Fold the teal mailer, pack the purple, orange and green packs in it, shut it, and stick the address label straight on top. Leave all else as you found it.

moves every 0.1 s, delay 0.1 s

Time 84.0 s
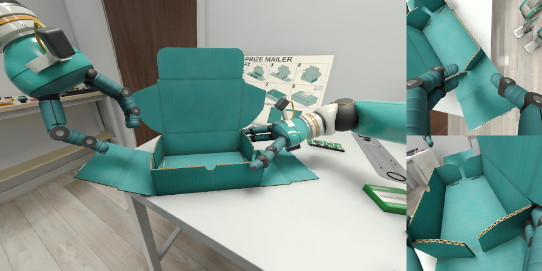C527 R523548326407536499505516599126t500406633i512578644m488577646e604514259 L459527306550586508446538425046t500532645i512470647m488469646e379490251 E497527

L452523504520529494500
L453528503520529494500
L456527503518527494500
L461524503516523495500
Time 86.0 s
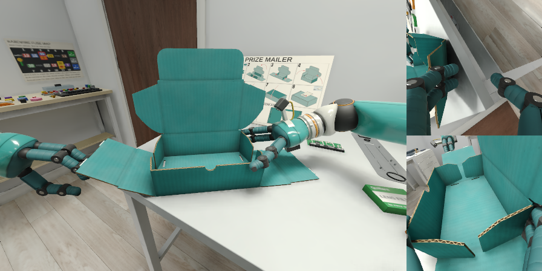C527 R523548326407536499505516599126t500406633i512578644m488578645e603514259 L435554307579561509439579493046t500532645i512470647m488469646e374510229 E497527

L522477503
L524479503500500501500
L526481503499500504500
L527482504499500505500
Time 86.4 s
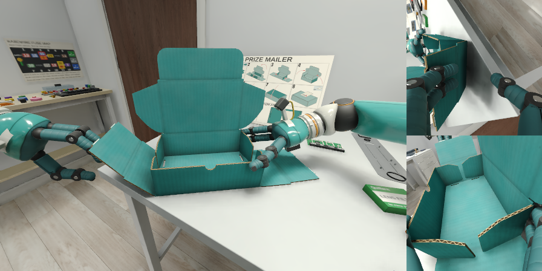C527 R523548326407536499505516599126t500407634i512578644m488578645e603514259 L445544308579561509440580494046t500532645i512470647m488469646e374508232 E497527

L528484504499500506500
L529486504499500507500
L529487504499500508500
L529489504499500510500
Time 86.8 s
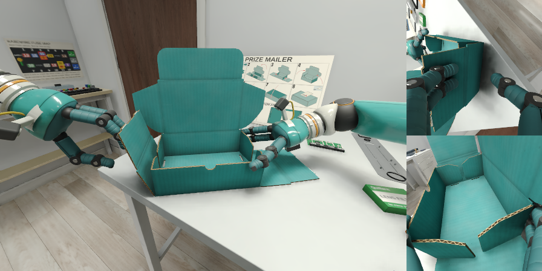C527 R523548326407536499505516599126t500407634i512578644m488578646e603514259 L457538310573568508432573492046t500532645i512470647m488470646e376504239 E497527

L528494504498500513500
L527499504498500515500
L524505503498500516500e521486530
L522510503499500514500i500498499
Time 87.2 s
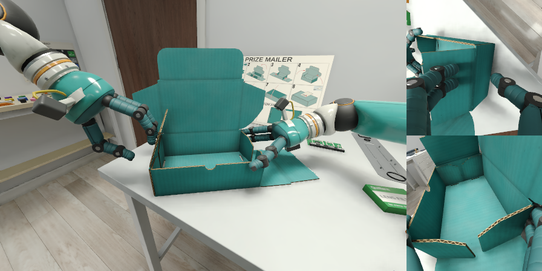C527 R523548326407536499505516599126t500407634i512578644m488578646e603514259 L468536311558581506419558491045t500532645i512470647m488470646e383499252 E497527

L519513502499500511500i500498500
L517515502499500509500i500497500m500498501
L513514501499500509500m500497501
L509513501499500510500m500496501
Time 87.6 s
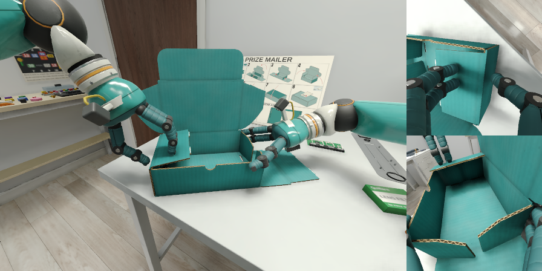C527 R523548326407536499505516599126t500407634i512578644m488578646e603514259 L476541312544590505411544490046t500532645i512469646m488471646e392497261 E497527

L505510501498500511500m500497501
L503508501498500511500i500501500
L502504501499500507500
hold
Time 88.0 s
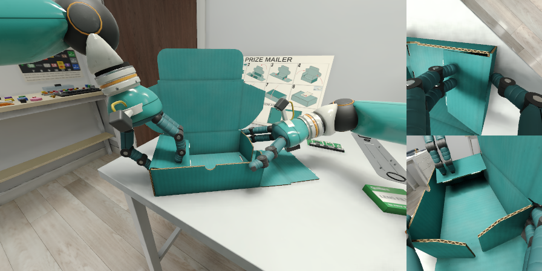C527 R523548326407536499505516599126t500407634i512578644m488578646e603514259 L478545312530595503405530489047t500532645i512469646m488467647e399495266 E497527

L500501500m500501500
Lm500502499
Li500500501m500501499
L499502500t500494499i500504500m500505499
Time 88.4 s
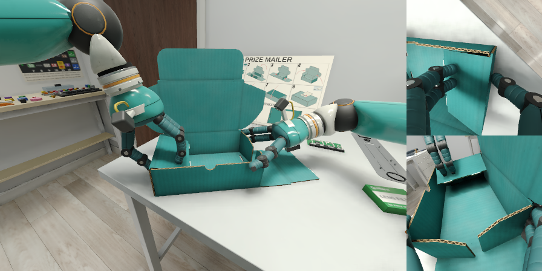C527 R523548326407536499505516599126t500407634i512578644m488578646e603514259 L478545312529596503405529489047t500532645i512469646m488468647e400495267 E497527

L498503500
L497506500500500502500i500505499m500505499
L497509500500500504500t500496499i500505499m500505499
L497512500499500505500t500497500i500506499m500505499
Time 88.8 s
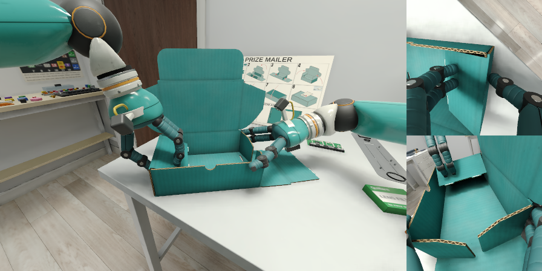C527 R523548326407536499505516599126t500407634i512578644m488578646e603514259 L477547312528596503405528489041t500528645i512470646m488470646e400495267 E497527

L496514500499500505500t500497500m500505500
L496514500499500505500t500497500
L497512500499500505500t500497500i500503500m500503500
L498510500500500504500t500497500i500504500m500504500
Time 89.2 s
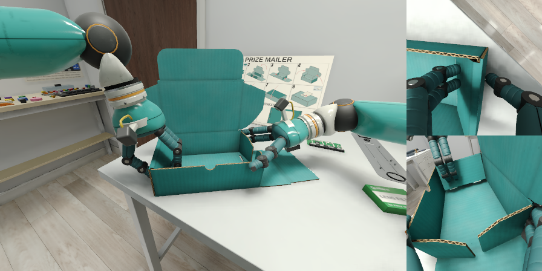C527 R523548326407536499505516599126t500407634i512578644m488578646e603514259 L475552312521598502403521489034t500524644i512474646m488474646e401496268 E497527

L498507500500500503500t500497500i500504500m500504500
L498504500500500501500t500496499i500505499m500505499
Lt500495499i500506499m500506499
Lt500495499i500506499m500506499
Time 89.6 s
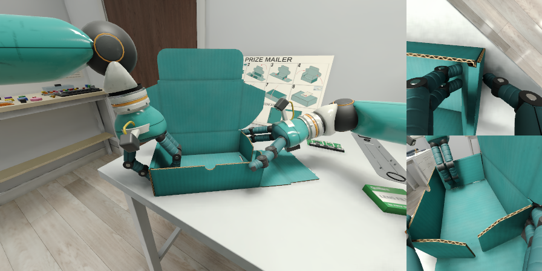C527 R523548326407536499505516599126t500407634i512578644m488577646e603514259 L475554312518598502402518489027t500520644i512477646m488477646e403496268 E497527

R500500500500500500500 Lt500495499i500506499m500507499
Lt500494499i500507499m500507499
Rt500496498i500499501 Lt500493498i500507499m500507499
Rt500493496 Lt500491497i500508498m500508498
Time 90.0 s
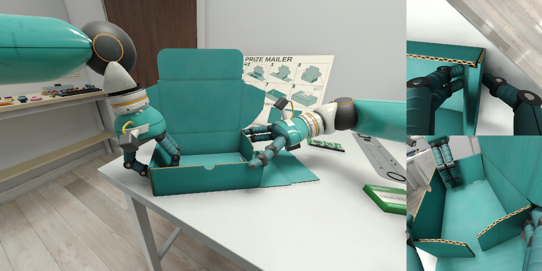C527 R523548326407536498505518598126t500409635i512578645m488577646e603513259 L475554312518598502402518489022t500518644i512480646m488479646e402496268 E497527

Rt500492495 Lt500490497i500509498m500509498
Lt500489496m500510497
R500504499502500500500t500500499 L500501500500500499500t500488495i500510497
R500507498503500500500 L500500500500500497500t500487495i500510497m500510497
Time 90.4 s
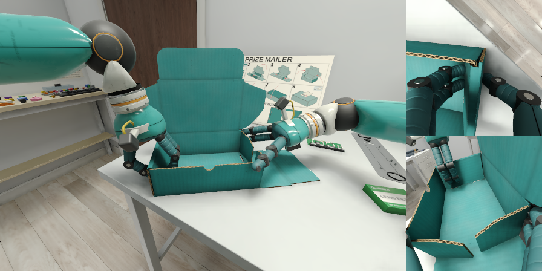C527 R523548326407536499505516599126t500400630i512577645m488575647e604514258 L475554312518598502402518489020t500518644i512481646m488481646e402496268 E497527

R501508498 L499500500500500496500t500486495m500511497
Rt500506504 L498500500500500496500t500485494i500511496m500512496
Rt500510508 L498499500500500496500
R501507498502499500500t500514510 L498499500500500497500t500484493i500514495m500514495
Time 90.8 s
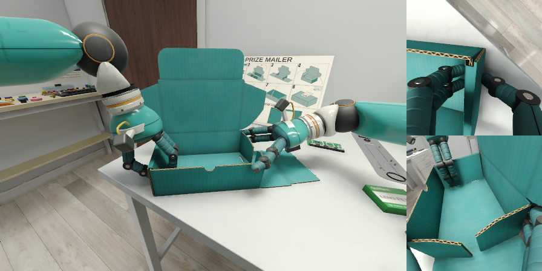C527 R523548326407536500506515599126t500402630i512577645m488575647e604514258 L474554312524597503403524489019t500517644i512481646m488480646e400497266 E497527

Rt500516511
Rt500516511 Lt500484493i500516494m500516494
hold
Lt500483492i500517494m500517494
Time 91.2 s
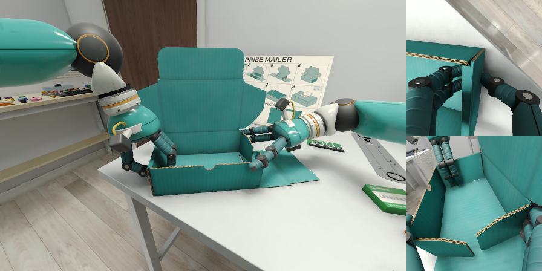C527 R523548326407536499505516599126t500409636i512578645m488576646e603514258 L474554312525597503404525489017t500515644i512482646m488482646e399498266 E497527

Lt500482492
Lt500481491i500516494m500517494
R499508500 Lt500480491i500516494
Lt500479490i500517493m500517493
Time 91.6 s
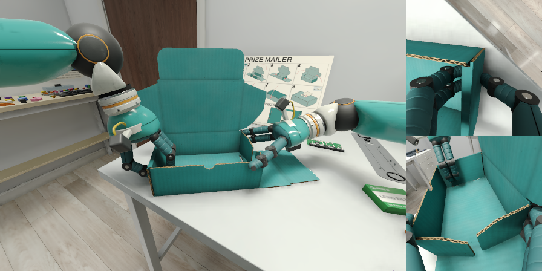C527 R524548326407536498505517598126t500409636i512578645m488576646e603514259 L474554312525597503404525489014t500515644i512484645m488484646e399498266 E497527

Lt500478489i500517493m500518493
hold
Lt500477488i500518492m500518492
hold
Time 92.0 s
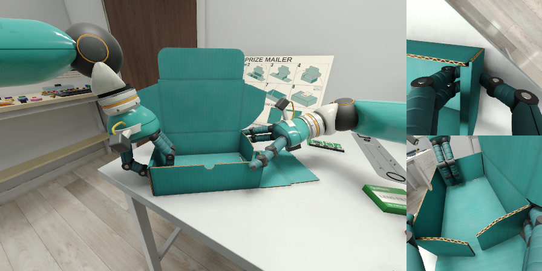C527 R524548326407536498504517598126t500409636i512578645m488576646e603514259 L474554312525597503404525489012t500514643i512486645m488485645e399498266 E497527

Lt500475487i500518492m500518492
hold
Lt500476486i500514494m500515494
L502499500500500499500t500475486i500515494
L502499500501500498500t500475485m500516493
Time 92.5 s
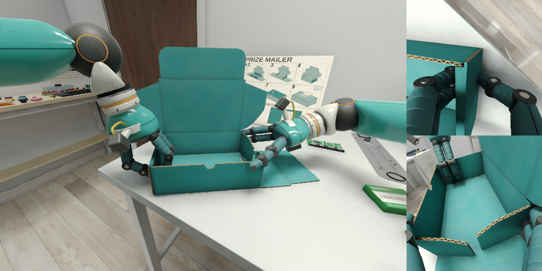C527 R524548326407536498505517598126t500409636i512578645m488576646e603514259 L473554312525597503404525489004t500511643i512490643m488490644e399498265 E497527

L502499500501500496500i500516493
L502498500500500495500
L501497500500500495500
L501498500500500495500
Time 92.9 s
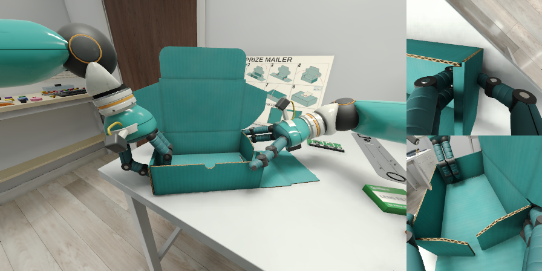C527 R524548326407536498504517598126t500409636i512578645m488576646e603514259 L473553312529596503405529489004t500511643i512490644m488490644e397498264 E497527

L501498500501500495500
L501498500501500495500
L501498500500501495500
hold
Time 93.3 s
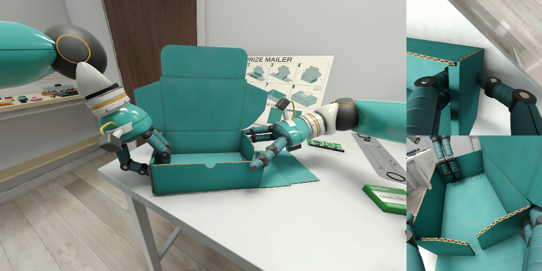C527 R524548326407536498504517598126t500409636i512578645m488576646e603514259 L473552312535594504407535489004t500511642i512490644m488489644e395499262 E497527

L502499501
hold
hold
L502500500500500502500t500478488i500516493m500516493
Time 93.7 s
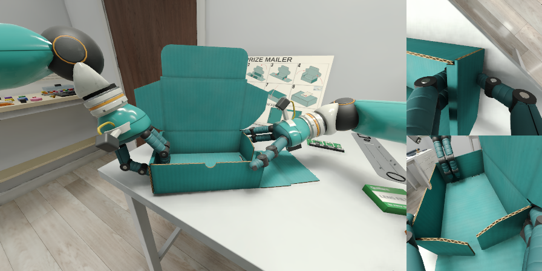C527 R524548326407536498504517598126t500409636i512578645m488576646e603514259 L473552312537593504408537490004t500510642i512489645m488489645e394500261 E497527

L503502500500500505500t500483492i500511495m500511495
L503503500499500507500t500489495i500507497m500507497
L504504500499501508500t500491497i500504499m500505499
L504504501499501509500t500493497i500502499m500503499
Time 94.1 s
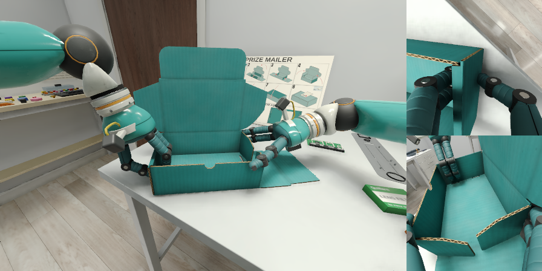C527 R524548326407536498504517598126t500409636i512578645m488576646e603514259 L473553312529596503405529489005t500512643i512490645m488489645e397499264 E497527

L504505501499501509500t500494498i500501500m500501500
L504504501499500508500t500494498i500499500m500499500
L503505500499500507500t500495498
Lm500499500
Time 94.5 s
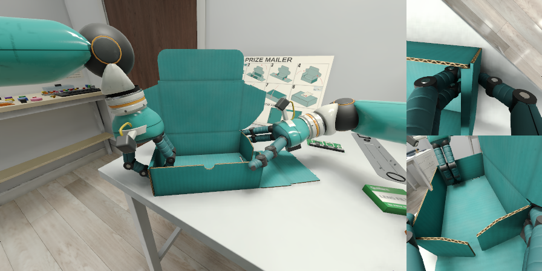C527 R524548326407536498505517598126t500410637i512578645m488576646e603514259 L473555312516599502402517490007t500513644i512489645m488489645e402497268 E497527

Lt500497499
hold
Li500500501
Lt500494498i500502500m500503499
L502501499t500485494i500511496m500511496
L502500499500501499500t500475487i500519491m500518492
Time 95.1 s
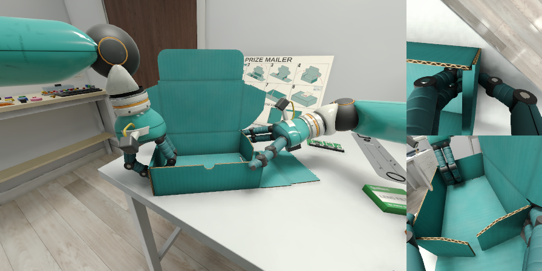C527 R524548326407536498505517598126t500410637i512578645m488576646e603514259 L473555312514599502402514490007t500512643i512489645m488489645e403496269 E497527

L502500500t500474485i500518491m500518491
Lt500473484i500519490m500519491
L502500500500500499500
hold
hold
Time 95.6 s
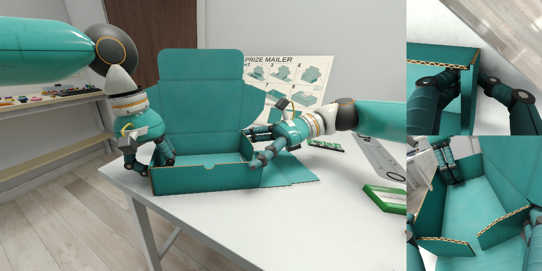C527 R524548326407536498505517598126t500410637i512578645m488576646e604514259 L473555312515599502402515490003t500510643i512490645m488490645e403496268 E497527

L503501500499500501500t500479489i500516493m500516493
L503502500499500502500t500482491i500513494m500513494
L503503500499500503500t500484493i500511496m500511496
L503504500499500503500t500486493i500509496m500509496
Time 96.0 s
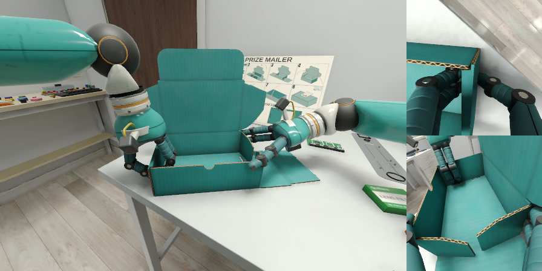C527 R524548326407536498505517598126t500410637i512578645m488576646e604514259 L473555312513599502401513490003t500511643i512490645m488490645e404496269 E497527

L503505500499500504500t500487494i500508497m500508497
L502506501500500504500t500488495i500507497m500507497
L502507501499500503500i500506498m500506498
L502507501499500503500t500489496
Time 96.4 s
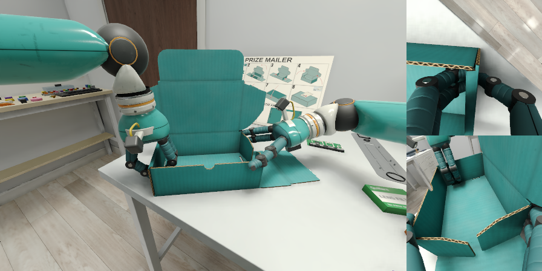C527 R524548326407536498505517598126t500410637i512578645m488576646e603514259 L473555312508600501401508490004t500511644i512490645m488490645e406496271 E497527

Li500505498
Lm500505498
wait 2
Lt500495498i500502499m500503499
Lt500501500i500501500m500501500
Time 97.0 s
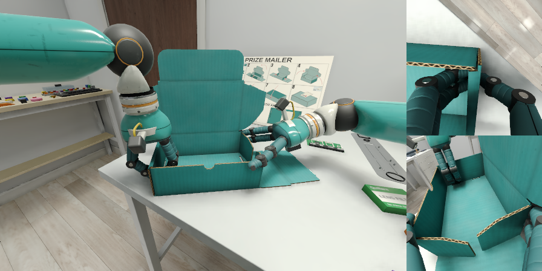C527 R524548326407536498505517598126t500410637i512578645m488576646e603514259 L473556312505600501401505490004t500512644i512490645m488490645e408495271 E497527

Lt500502500i500499500m500499500
L501505500t500502500i500497500m500497500
Lt500502500i500496500m500496500
Lt500505500i500493501m500493501
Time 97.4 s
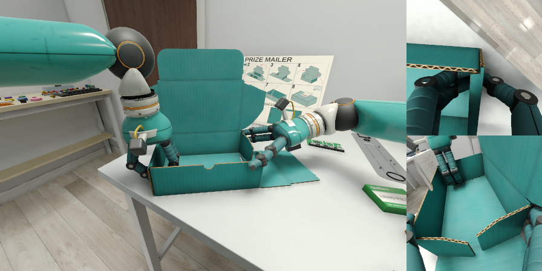C527 R523548326407536498505517598126t500410637i512578645m488576646e603514259 L474557312505600501401505490009t500515644i512489645m488489645e408496271 E497527

Lt500507500i500493501m500493501
Lt500505501i500494501m500494501
Li500496501m500496501
Lt500501501
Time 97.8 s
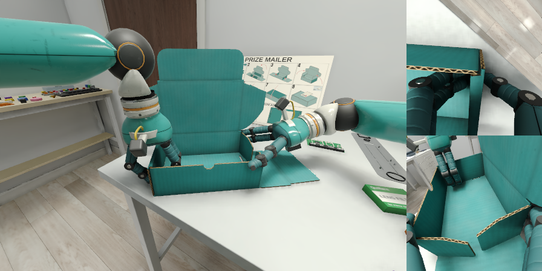C527 R523548326407536498505517598126t500410637i512578645m488576646e603514259 L474557312505600501401505490022t500521645i512482646m488482646e408496271 E497527

L500498501500500499500
L499491501500500498500i500499500
L497480502500500495500
L496468503501500492500
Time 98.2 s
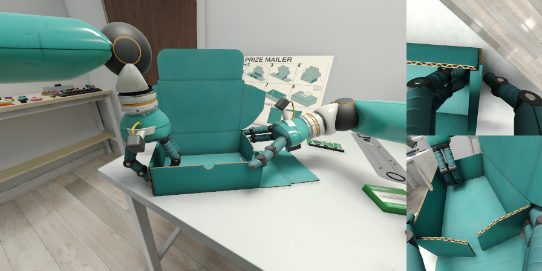C527 R523548326407536498505517598126t500410637i512578645m488576646e603514259 L474554312508600501401508490025t500522645i512480646m488480646e407495271 E497527

L494463502501500492500
L493465501500500495500
L491476500
L489492499
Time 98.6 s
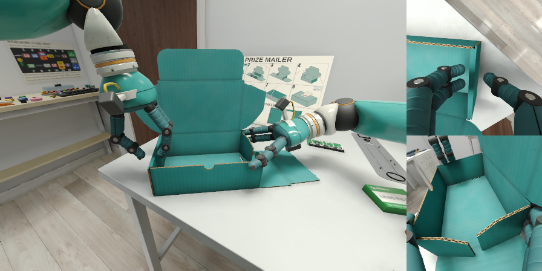C527 R524548326407536498505517598126t500410637i512578645m488576646e603514259 L471539312517599502402517490025t500522645i512479646m488480646e400490269 E497527

L491503500
L495509500
L499511501
L500511501
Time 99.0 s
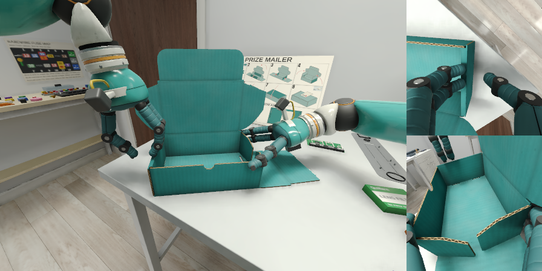C527 R524548326407536498505517598126t500410637i512578645m488576646e603514259 L468540312517599502402517490025t500522645i512479646m488480646e398489268 E497527

L499512501500500500500i500499501m500498501
L499516501
L498518501i500497502
L498520500i500496503m500495503
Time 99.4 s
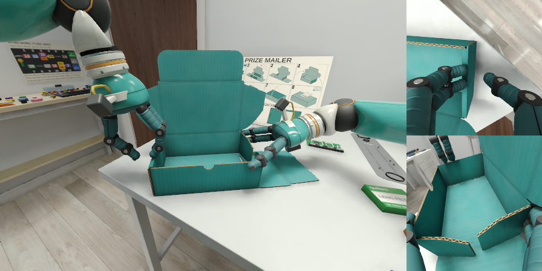C527 R524548326407536499505517598126t500410637i512578645m488577646e603514259 L469541313519598503402519491023t500522645i512482644m488482644e397490268 E497527

L497521500i500495504
R500501502500500500500 L500501502500500500500t500501500i500493505m500492504
hold
Rt500492494 Li500493504m500492504
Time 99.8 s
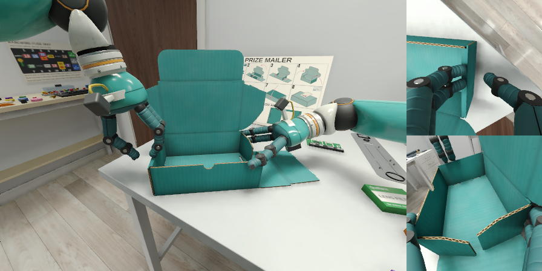C527 R524548326407536497505520598126t500412638i512578645m488577646e603513259 L468540312521598503403521491025t500522646i512481646m488480646e397490267 E497527

Rt500486488 Li500492503m500499500
Rt500486488 Li500491503m500502499
Rt500492492 L501504501i500490503m500503498
Rt500500499 Lm500502499
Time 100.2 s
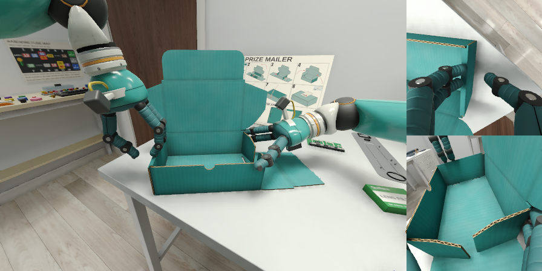C527 R524548326407536499505517598126t500399627i512578645m488573647e604513259 L469539312520598503403520491027t500523646i512481647m488477647e397490267 E497527

Rt500505505 L501502501499501501500t500495500i500503501m500506499
Rt500506506 L501498501499503502500i500505500
R499502500t500505505 L503496501499503503500t500495500i500507499m500505500
Rt500505504 L504496501499502503500t500495500i500507499m500505500
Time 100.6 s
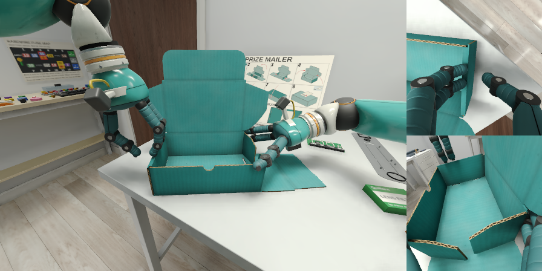C527 R524548326407536499505517598126t500402630i512578645m488571648e604514258 L469539313519598502402519494019t500519646i512483647m488482646e398490267 E497527

Rt500507505 L506499501499500503500t500495500i500506499m500504500
Rt500508506 L506500501500500503500t500495500i500505500m500505500
Rt500509507 L506501501500500502500t500495500i500505500m500505500
Rt500509506 L505502501t500495500i500504500m500505500
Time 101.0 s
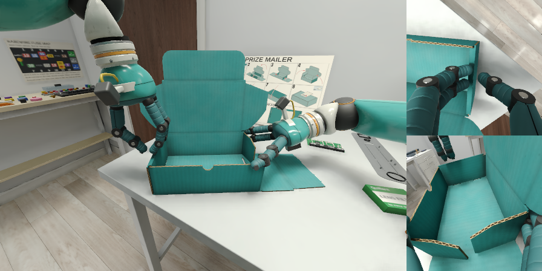C527 R524548326407536498505517598126t500405633i512578645m488572648e603514259 L471537313514599501401514495008t500513646i512490647m488487647e401488270 E497527

L504502501t500495500i500505500m500505500
Lt500495500i500504500m500505500
Lt500496500m500505500
Lt500497499i500502499m500502499
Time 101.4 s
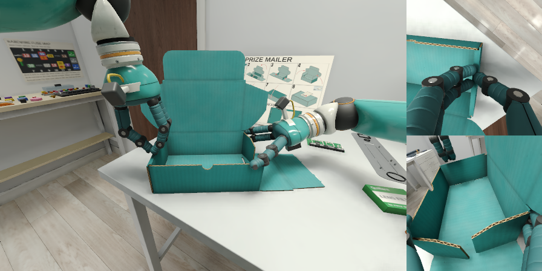C527 R524548326407536498505518598126t500407634i512578645m488573647e603514259 L472538313514599501401514494000t500507646i512495647m488492647e403488271 E497527

Lt500488494i500510496m500509496
Lt500478487i500518491m500517491
Lt500475483i500521488m500520489
Lt500482489i500515492m500513493
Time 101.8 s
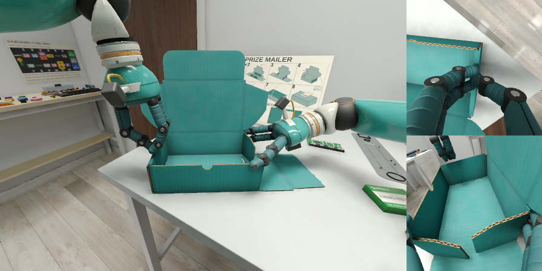C527 R523548326407536498505518598126t500407634i512578645m488573647e603514259 L472538313514599501401514494000t500502643i512498646m488497645e403488271 E497527

Lt500490494i500509495m500507496
L499502500t500497498i500504498m500502499
Lt500503501i500499501m500497501
hold
Li500499500
Lt500501500
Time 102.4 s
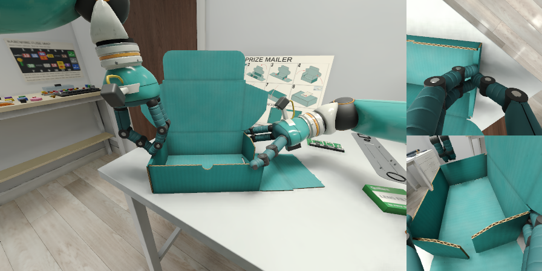C527 R523548326407536498505518598126t500407634i512578645m488573647e603514259 L472538313514599501401514494000t500504644i512497646m488495645e403488271 E497527

hold
L501501501500502503500
L502501501500503506500
L502503501500502506500
L501505500499501506500m500500501
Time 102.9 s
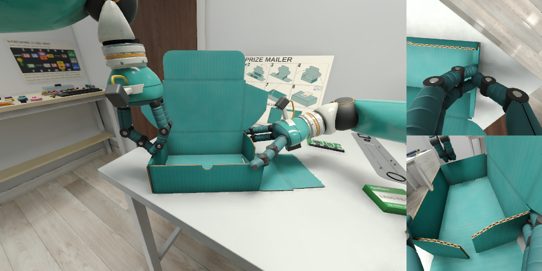C527 R524548326407536498505518598126t500407634i512578645m488573647e603514259 L473538314509600501400509497000t500505644i512497646m488495645e405487272 E497527

L501507500
L500509500500500502500m500501500
R500503500501501500500 L500511500
R500504499501502500500 L499512500i500498502
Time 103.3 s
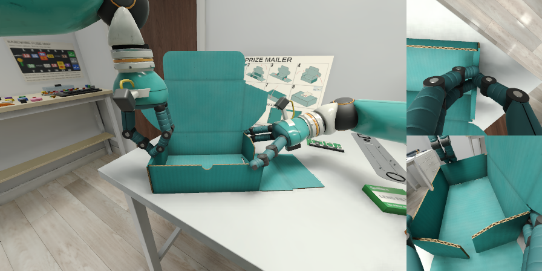C527 R523548326407536498505518598126t500407634i512578645m488573647e603514259 L473540314504600501400504498000t500505644i512499644m488495646e407487274 E497527

R501504498501503500500 L498513500499500501500t500497499i500499502m500502499
R500505498502504500500 L498515500
R500505498502504500500 L498516500t500496499i500499502
R500506497502503499500 L498517500t500495499i500500502m500503499
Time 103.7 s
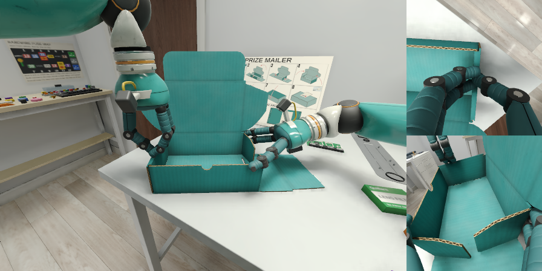C527 R524548326406535502508517598126t500408635i512578645m488574647e605515257 L473540314504600500400504498000t500505644i512500643m488496645e408487274 E497527

R499506497503503499500 Lt500494498i500501501m500504499
R499507498503503500500 L498518499t500493498i500501501
R499507498503503500500t500496497i500499500 L498518499t500492498i500502501m500505499
Rt500494496 Lt500491497i500503500m500506498
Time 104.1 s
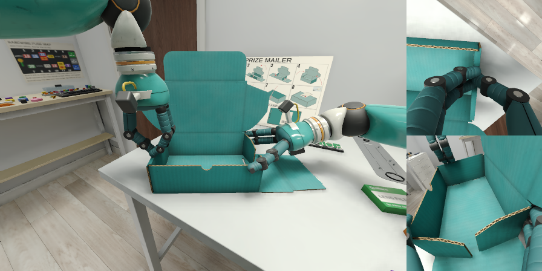C527 R524548325407535506512517598126t500407634i512578645m488575647e607515255 L473540314504600501400504498000t500505644i512501643m488495645e408488274 E497527

Rt500494496i500498500
Lt500490496i500504500m500507497
Rt500503502
Rt500509507i500500501 Lt500488495i500505499m500509497
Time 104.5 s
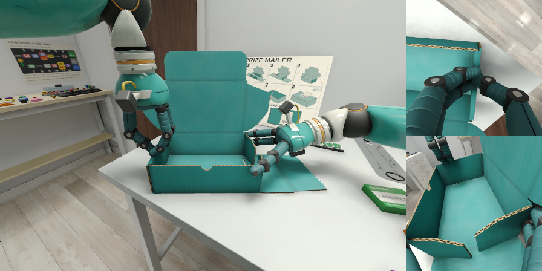C527 R524549325407536507513516598126t500400629i512576645m488575647e607515254 L473540314504600501400504498000t500505644i512501643m488495645e408487274 E497527

hold
Lt500487494i500507498m500510496
Rt500503502i500495501m500498499
Rt500508506i500497500m500503497 Lt500485493i500508498m500511495
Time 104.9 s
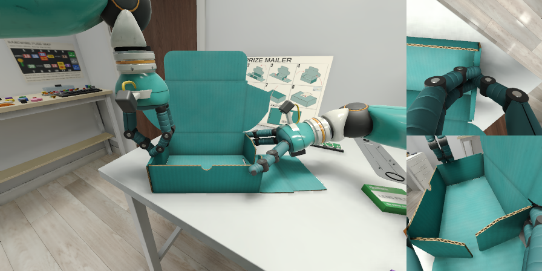C527 R524549324407536507513517598126t500404632i512578645m488575647e608515254 L473540314504600501400504498000t500504644i512501643m488495645e408487274 E497527

Rt500509507
Ri500500499m500501498 Lt500484492i500509497m500512495
Ri500498500m500501499 Lt500483491i500509496m500513494
Rt499506504i500497501
Rt499505504m500501499 Lt500482490i500510495m500514493
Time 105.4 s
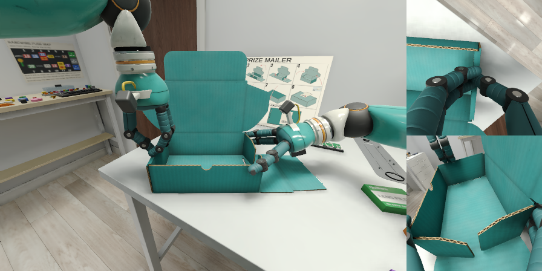C527 R524548324407536506513517598126t500406634i512577644m488578643e608515254 L473540314503600501400503498000t500504644i512502643m488495645e408487274 E497527

Rt499504503
Lt500480489i500511495m500516493
hold
Lt500479488i500512494m500517492
hold
Lt500478487i500513493m500518491
hold
L499516499t500476485i500514492m500519490
L499513499
L499510499t500475485i500515492m500520490
L499507499t500474484i500516491m500521489
